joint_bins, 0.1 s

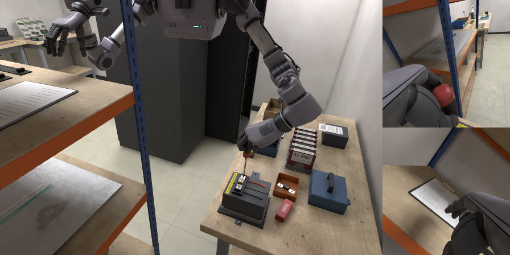R joints 38 23 123 -155 106 -170, 537 -223 543, 26 -2 -97, 96 5 26, 96, tips 15 -12 123, 26 105 124, 5 106 125, -16 106 122, -40 102 103. L joints 16 43 86 85 -95 -39, 445 395 274, -32 -27 -91, -63 78 -1, 24, tips 16 -27 124, 22 -67 125, 5 -65 124, -12 -43 56, -28 -41 51. Torso joints 749. Base. Camera 1144 476 755, -79 -33 -52, -39 92 0

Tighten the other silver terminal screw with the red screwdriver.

128 128 128 128 128 128 255 128 128 128 128 128 128 128 128 128 128 128 128 128 128 128 129 127 126 127 126 126 23 129 127 127 128 128 128 129 128 128 128 128 128 128 128 128 128 128 128 128
